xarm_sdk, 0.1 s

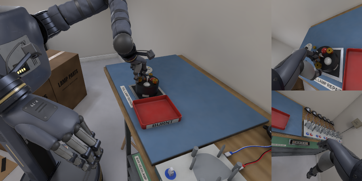R 431 -263 208, 0 0 -100, 100 0 0, 96, tips 15 -12 123, 21 106 124, 4 106 125, -13 107 122, -28 104 102. L 503 196 105, 0 0 -100, -32 -95 0, 26, tips 15 -26 124, 25 -67 126, 6 -66 125, -10 -43 56, -22 -42 51. Base. Camera 595 -431 497, -14 79 -59, 98 18 1
right.set_servo_cartesian([430.5, -262.5, 207.5, -180.0, 0.0, 90.0])
right.set_gripper_position(850)
right.move_thumb(15.0, -12.0, 123.1)
right.move_index(21.1, 105.7, 124.2)
right.move_middle(4.0, 106.3, 125.3)
right.move_ring(-12.5, 106.7, 121.6)
right.move_little(-28.1, 104.4, 102.2)
left.set_servo_cartesian([502.8, 195.9, 104.7, 179.8, 0.2, -18.7])
left.set_gripper_position(227)
left.move_thumb(15.0, -25.7, 124.2)
left.move_index(24.8, -67.1, 125.7)
left.move_middle(5.9, -65.7, 125.5)
left.move_ring(-10.0, -43.3, 55.5)
left.move_little(-21.9, -41.7, 50.9)
base.move(0.0, 0.0, 0.0)

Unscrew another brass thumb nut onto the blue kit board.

right.set_servo_cartesian([430.4, -261.9, 207.8, -180.0, 0.0, 90.0])
left.set_servo_cartesian([501.7, 196.0, 104.3, 179.6, -0.2, -45.2])
left.set_gripper_position(240)
left.move_thumb(15.0, -26.0, 124.2)
left.move_index(23.8, -68.1, 125.7)
left.move_middle(5.9, -68.4, 125.5)
left.move_ring(-10.0, -42.3, 57.5)
left.move_little(-21.9, -40.7, 51.8)
